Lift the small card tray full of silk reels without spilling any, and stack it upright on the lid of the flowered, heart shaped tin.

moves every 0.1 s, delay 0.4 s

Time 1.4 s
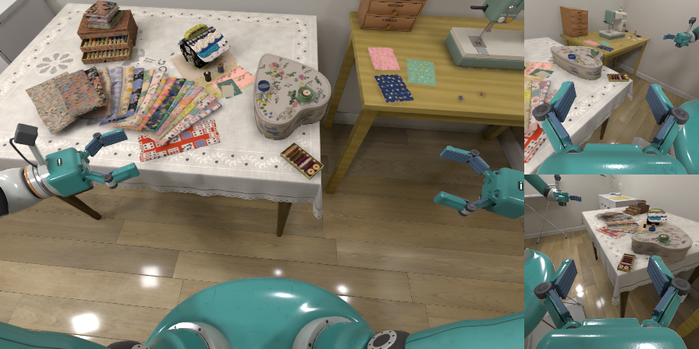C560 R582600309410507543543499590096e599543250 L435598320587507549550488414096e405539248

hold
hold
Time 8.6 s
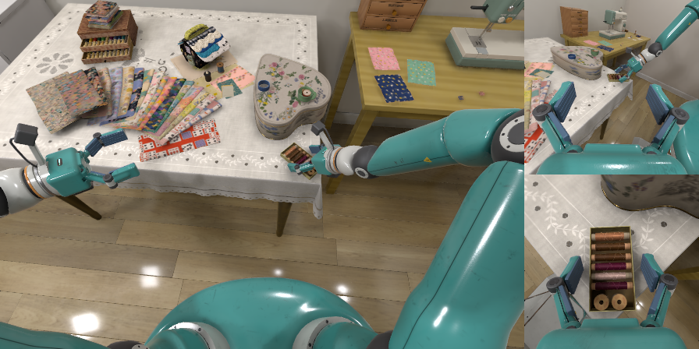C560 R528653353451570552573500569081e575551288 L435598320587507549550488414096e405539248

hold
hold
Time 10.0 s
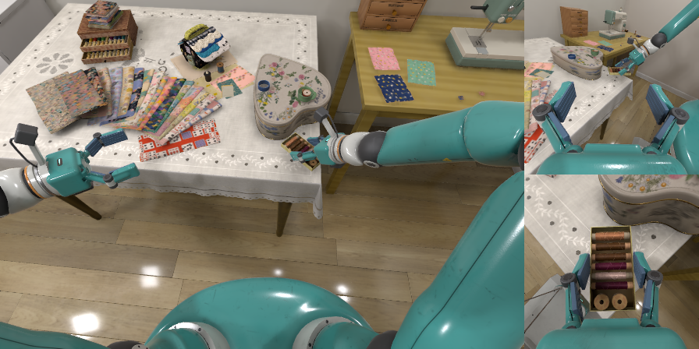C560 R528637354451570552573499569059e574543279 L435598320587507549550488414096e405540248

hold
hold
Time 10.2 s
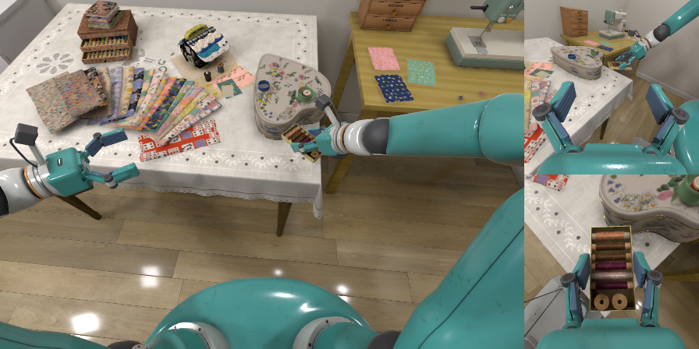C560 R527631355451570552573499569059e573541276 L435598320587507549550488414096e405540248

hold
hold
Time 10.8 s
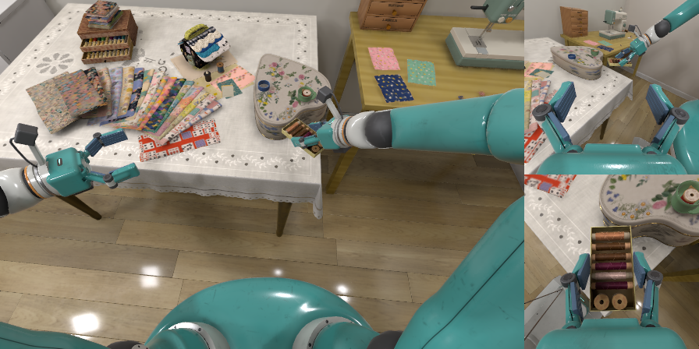C560 R527629356451570552573500569059e573540275 L435598320587507549550488414096e405539248

hold
hold
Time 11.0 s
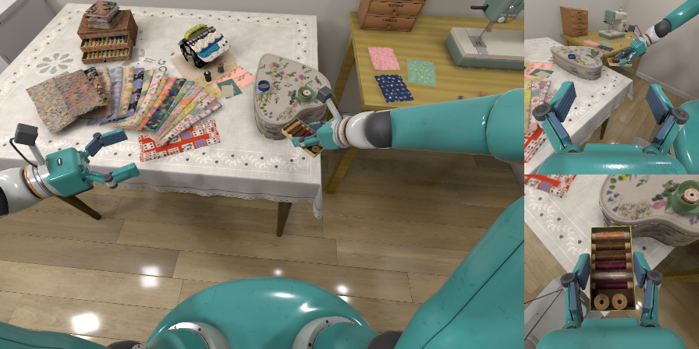C560 R527629356451570552573500569059e573540275 L435598320587507549550488414096e405539248

hold
hold
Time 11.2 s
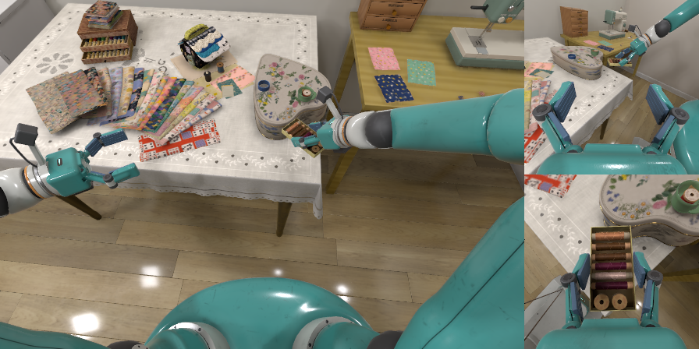C560 R527629356451570552573500569059e573540275 L435598320587507549550488414096e405539248

hold
R499495506
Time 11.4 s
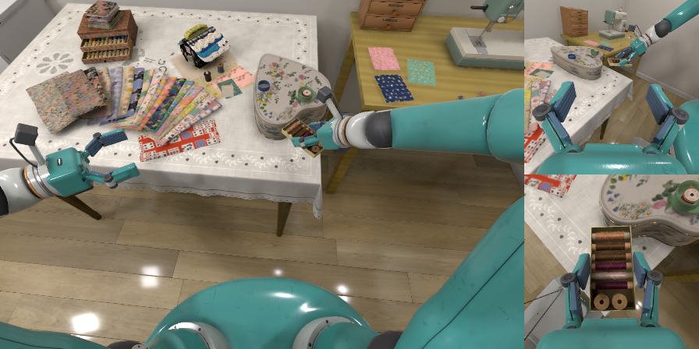C560 R527629356451570552573500569059e573540275 L435598320587507549550488414096e405539248

R497492514
R496490525
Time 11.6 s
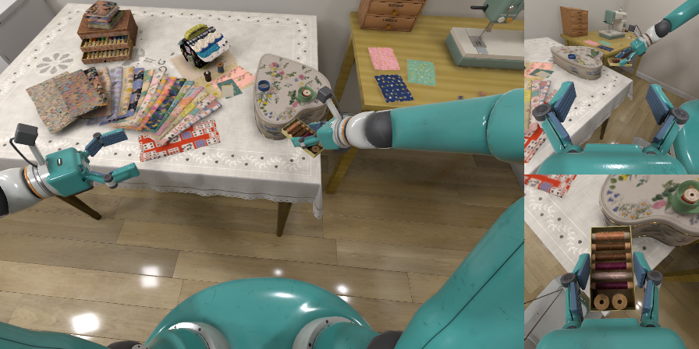C560 R527629356451570552573500569059e573540275 L435598320587507549550488414096e405539248

R495488534
R494487543
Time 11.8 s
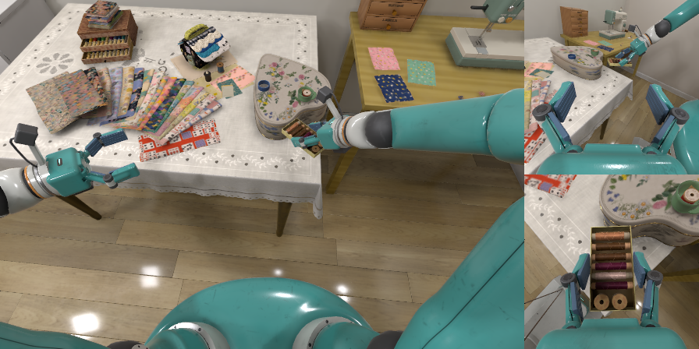C560 R527629357451570552573500569059e573540275 L435598320587507549550488414096e405540248

R492486549
R492487553501503501500
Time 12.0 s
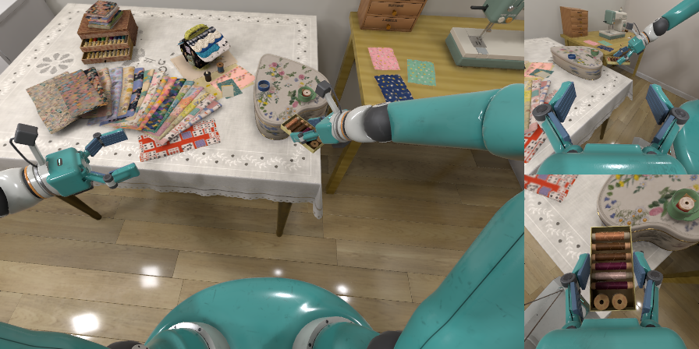C560 R526627362451570552572500569059e572542277 L435598320587507549550488414096e405539248

R492488554501507501500
R492490554501510500500
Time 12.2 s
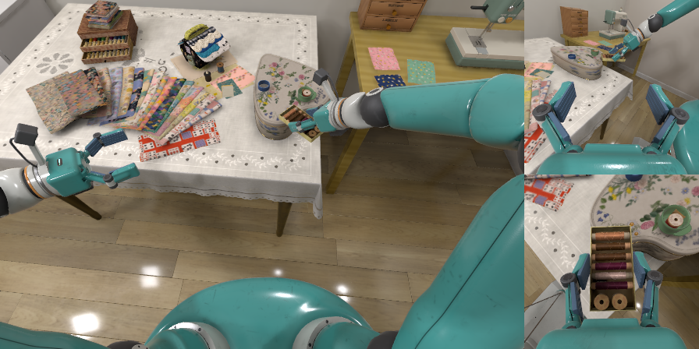C560 R525625370451570552572500569059e570544282 L435598320587507549550488414096e405539248

R492491554501512500500
R492494553501513500500
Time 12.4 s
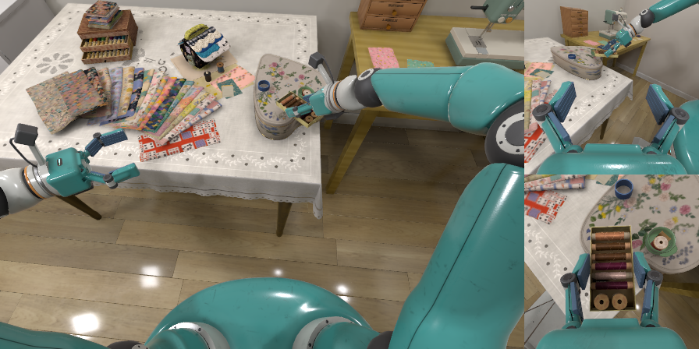C560 R523622382451570552573500568059e567549289 L435598320587507550550488414096e405539248

R493497550501512500500
R494502541501510500500
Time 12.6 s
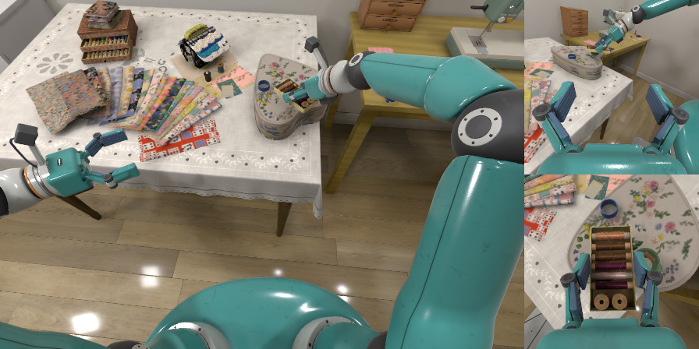C560 R522620393455570555578500563059e562554295 L435598320587507550550488414096e405539248

R496507530501507501500
R497515517501504501500
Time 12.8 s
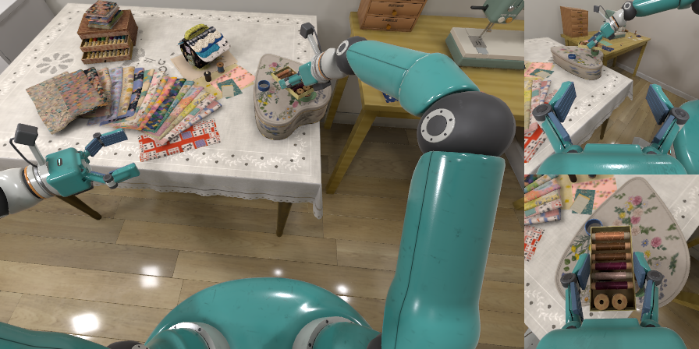C560 R520619405460570559583500556059e557562301 L436598320587507550550488414096e405539248

R499521508501502500500
R500523502
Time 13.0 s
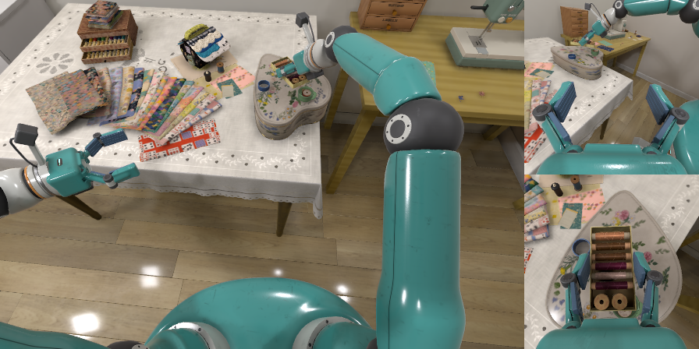C560 R519620414465570562587500550059e552571307 L435598320587507550550488414096e405539248

R500521500
R500515499
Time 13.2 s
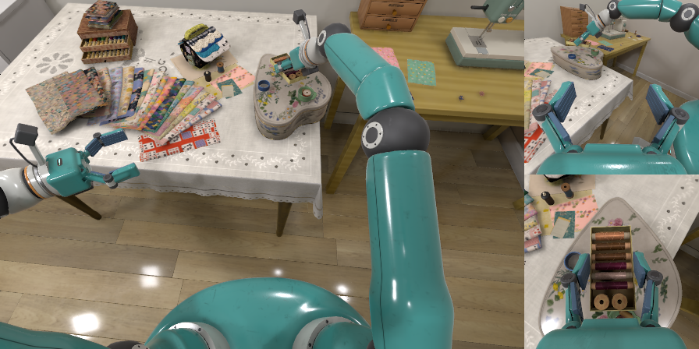C560 R518623418466570563588500547059e549578310 L435598320587507550550488414096e405539248

R500509499
hold
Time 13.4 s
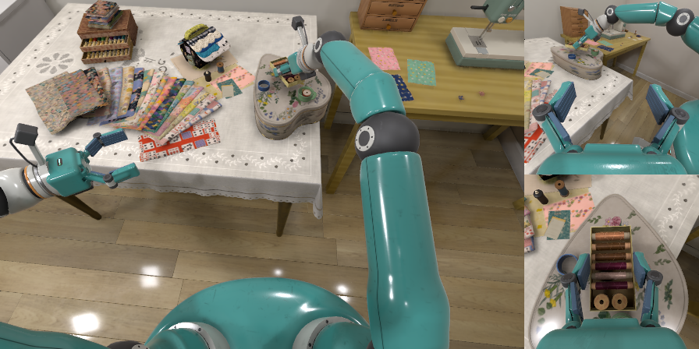C560 R518628419467569564589500546059e549580311 L435598320587507549550488414096e405539248

hold
hold
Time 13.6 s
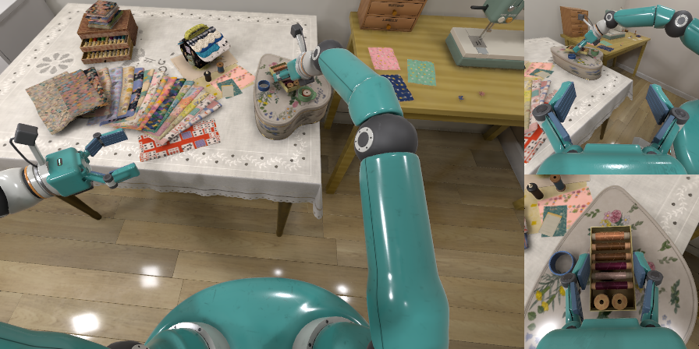C560 R518632419467569564589500546059e549581311 L435598320587507549550488414096e405539248

hold
hold
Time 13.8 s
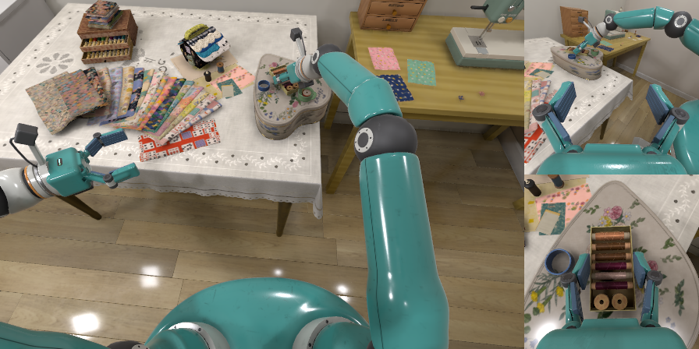C560 R518633419467569564589500546059e549581311 L435598320587507549550488414096e405539248

hold
R500497500
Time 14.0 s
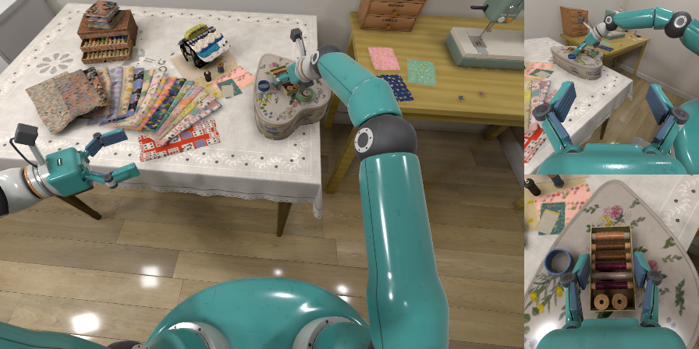C560 R518633419467569564589500546059e549581311 L435598320587507549550488414096e405539248

hold
hold
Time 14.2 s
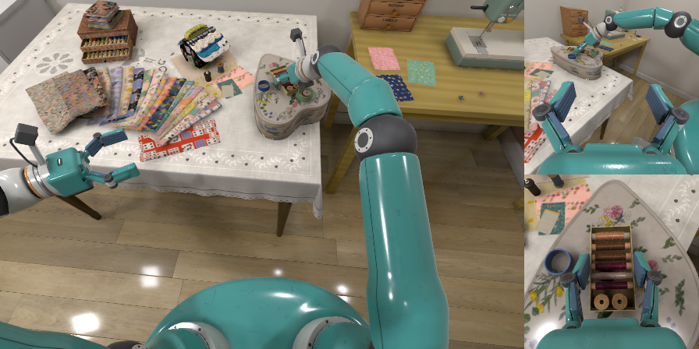C560 R518633419467569564589500546059e549581311 L435598320587507549550488414096e405539248

R500499499
hold
R501499499500500500510
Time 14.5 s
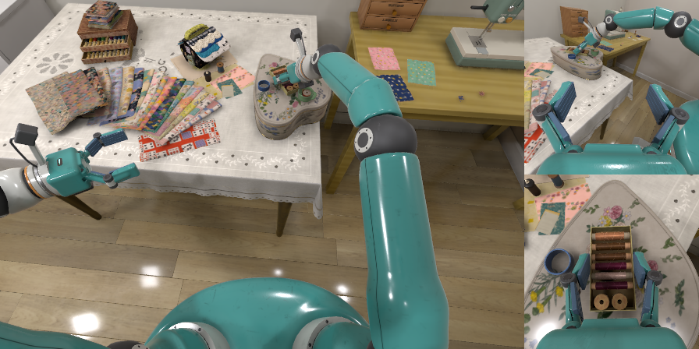C560 R518633419467569564589500546059e549581311 L435598320587507549550488414096e405539248

hold
R500499500
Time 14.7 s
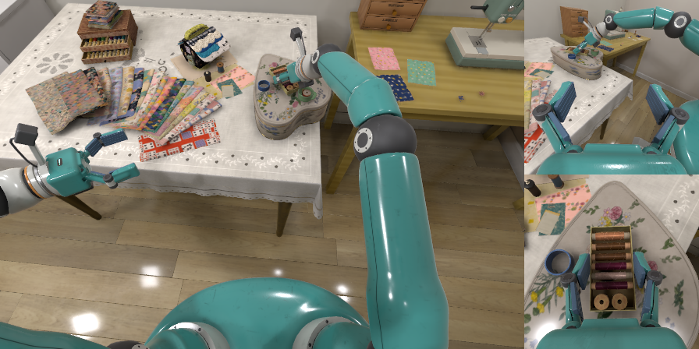C560 R518633419467569564589500546059e549581311 L435598320587507549550488414096e405539248

hold
hold
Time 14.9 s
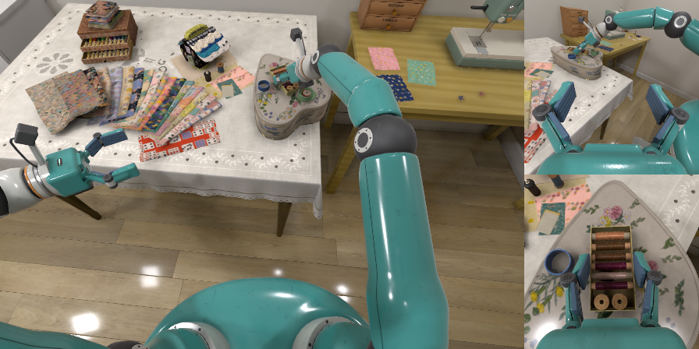C560 R518633419467569564589500546059e549581311 L435598320587507549550488414096e405539248

hold
R500495499
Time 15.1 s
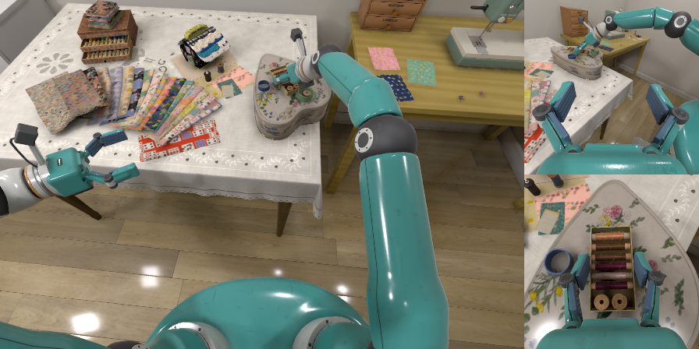C560 R518633419467569564589500546069e549581311 L435598320587507549550488414096e405539248

R500490498
R501482497
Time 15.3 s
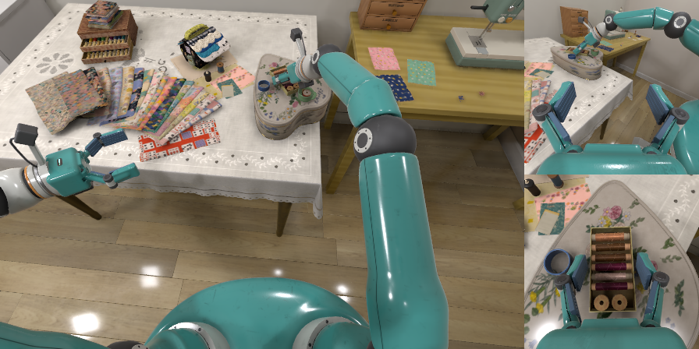C560 R518633419467569564589500546069e549582312 L435598320587507549550488414096e405539248

R503474494
R506467488500500500523
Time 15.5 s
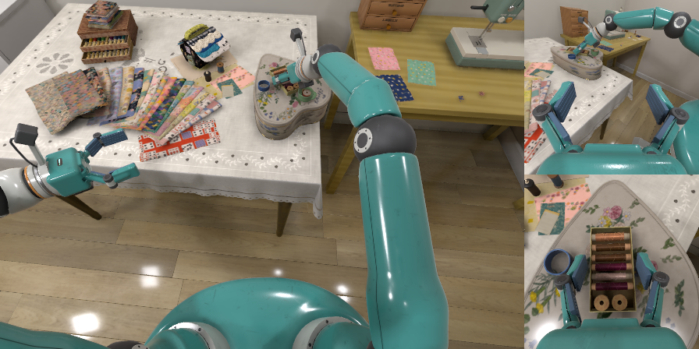C560 R518633419467569564589500546069e549581311 L435598320587507549550488414096e405539248

R510464480
R512467476500500500527
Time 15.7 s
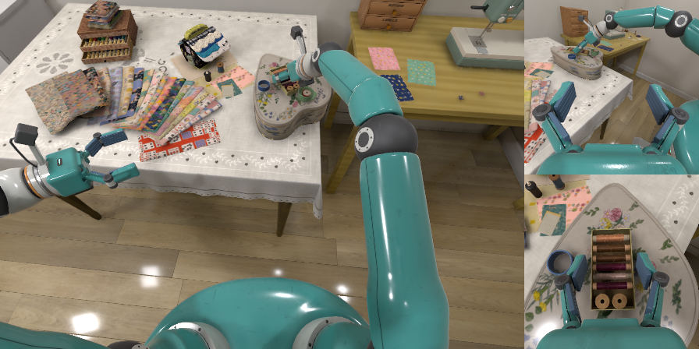C560 R518630418467569564589500546069e549580311 L435598320587507549550488414096e405539248

R512473475
R510481479
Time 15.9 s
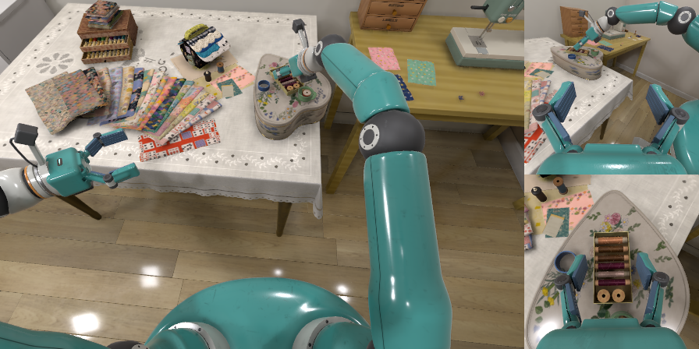C560 R519624416467569564589500546069e551574308 L435598320587507549550488414096e405539248

R508488484
R505493490
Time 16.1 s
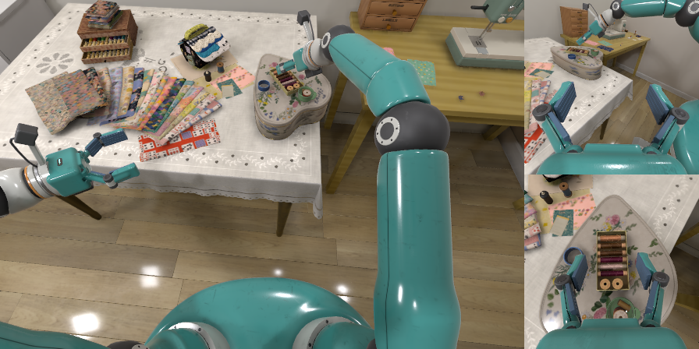C560 R522616411467569564589500546075e554565304 L436598320587507549550488414096e405539248

hold
hold
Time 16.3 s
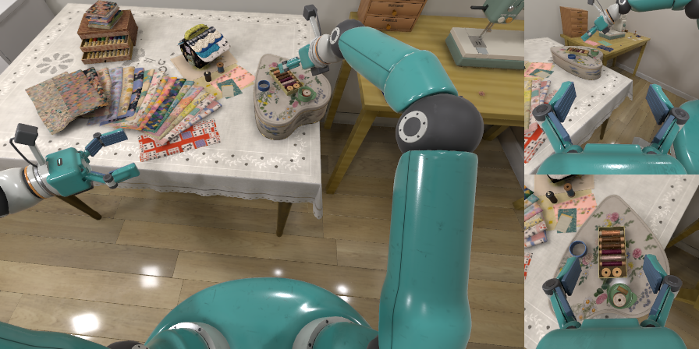C560 R524612407467569564589500546096e557559300 L435598320587507549550488414096e405540248

hold
hold
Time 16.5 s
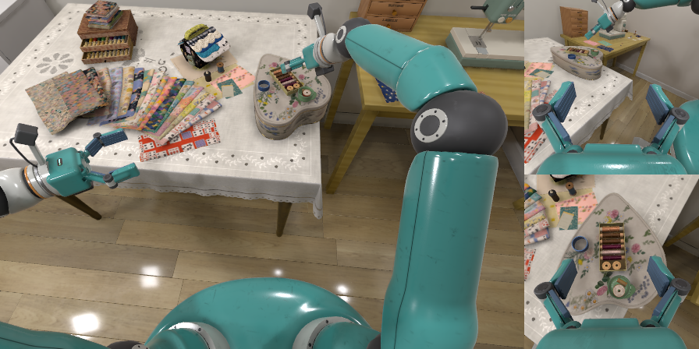C560 R525611404467569564589500546096e558557298 L435598320587507549550488414096e405540248

hold
hold
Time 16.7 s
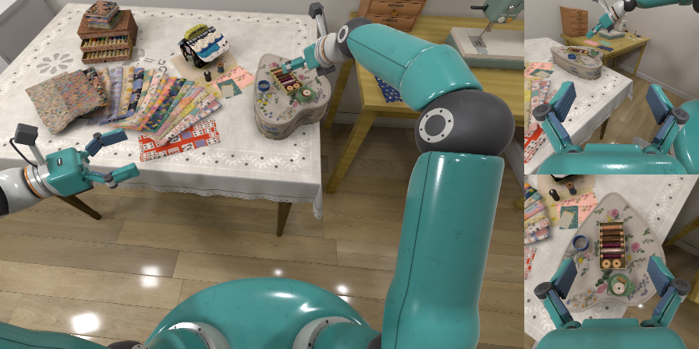C560 R525611404467569564589500546096e558557298 L435598320587507549550488414096e405540248

hold
hold
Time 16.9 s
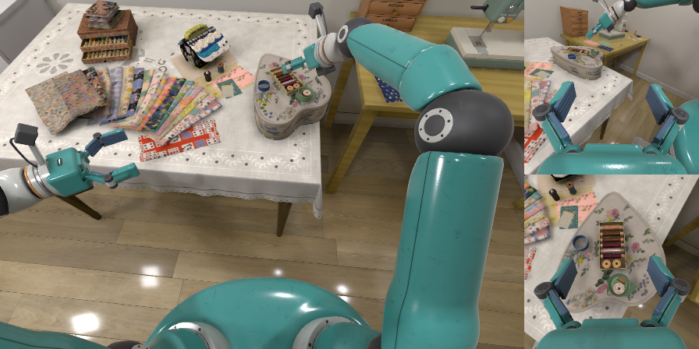C560 R525611404467569564589500546096e558557298 L435598320587507549550488414096e405539248

hold
hold
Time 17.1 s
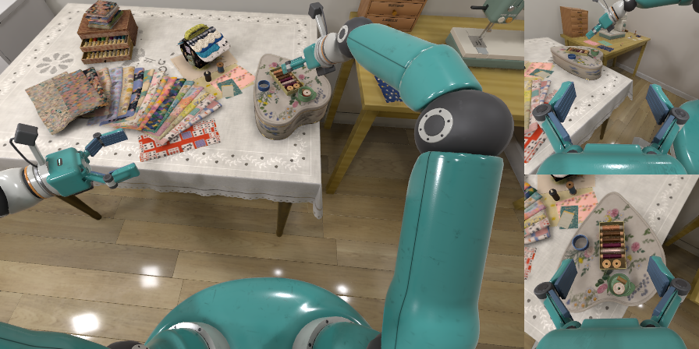C560 R525611404467569564589500546096e558557298 L435598320587507549550488414096e405539248

hold
hold
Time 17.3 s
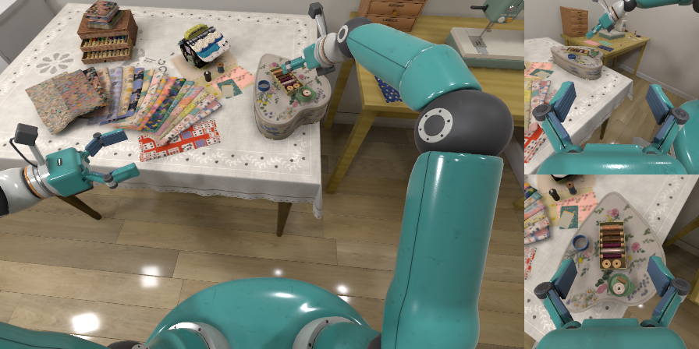C560 R525611404467569564589500546096e558557298 L435598320587507549550488414096e405539248

hold
hold
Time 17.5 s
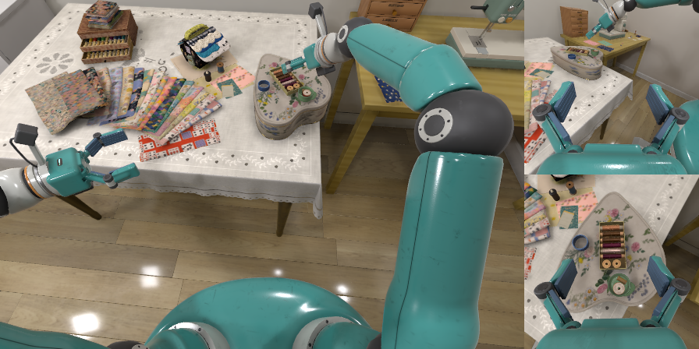C560 R525611404467569564589500546096e558557298 L435598320587507549550488414096e405539248

done
